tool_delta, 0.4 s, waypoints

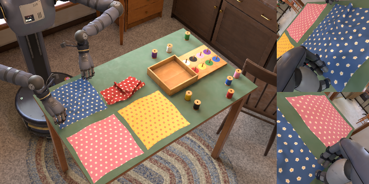R -334 1266 922, 0 100 -1, 80 0 -59, 12, tips 15 33 124, 21 61 126, 4 60 126, -13 60 122, -28 62 110. L -247 1264 1213, 0 100 0, -24 0 97, 13, tips 15 -32 124, 21 -60 125, 4 -61 125, -13 -61 121, -28 -63 109. Base. Camera 1310, 3 75 66, 100 -4 0

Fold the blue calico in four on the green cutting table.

R521465475500500504499t500500501i500500500m500500500r500501500l500501500 L476447481500500496499t500499500i500500500m500500500r500500500l500500500 B500500500
